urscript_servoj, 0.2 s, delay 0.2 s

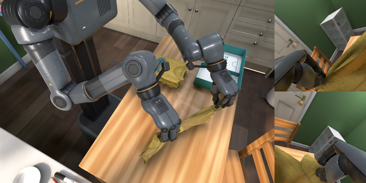R joints 17 15 -19 117 -12 -96 44, 573 -213 1049, 13 -5 -99, 91 -39 14, 0, tips 17 42 122, 24 57 124, 6 55 124, -13 51 121. L joints 41 24 -42 90 25 -62 30, 676 18 990, 13 -6 -99, -90 41 -15, 0, tips 16 -40 124, 24 -52 125, 6 -53 126, -13 -48 121. Torso joints 735. Base. Camera 626 -442 1541, -34 49 -80, 83 56 -1
servoj([0.3032, 0.2662, -0.3300, 2.0455, -0.2148, -1.6789, 0.7758]) # right
rq_move(255) # right
set_thumb([0.017, 0.042, 0.122]) # right
set_index([0.024, 0.057, 0.124]) # right
set_middle([0.006, 0.055, 0.124]) # right
set_ring([-0.013, 0.051, 0.121]) # right
servoj([0.7229, 0.4208, -0.7338, 1.5625, 0.4318, -1.0765, 0.5218]) # left
rq_move(255) # left
set_thumb([0.016, -0.040, 0.124]) # left
set_index([0.024, -0.052, 0.125]) # left
set_middle([0.006, -0.053, 0.126]) # left
set_ring([-0.013, -0.048, 0.121]) # left
set_torso([0.735])
set_base([0.000, 0.000, 0.0000])

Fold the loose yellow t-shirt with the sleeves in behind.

servoj([0.4060, 0.3019, -0.2934, 2.0620, -0.1715, -1.6581, 0.6866]) # right
set_thumb([0.020, 0.065, 0.111]) # right
set_index([0.023, 0.041, 0.118]) # right
set_middle([0.006, 0.048, 0.121]) # right
set_ring([-0.013, 0.050, 0.121]) # right
servoj([0.7221, 0.4294, -0.6843, 1.6555, 0.3180, -1.1206, 0.6227]) # left
rq_move(254) # left
set_thumb([0.021, -0.072, 0.109]) # left
set_index([0.022, -0.034, 0.117]) # left
set_middle([0.006, -0.042, 0.120]) # left
set_base([0.000, 0.000, 0.0001])
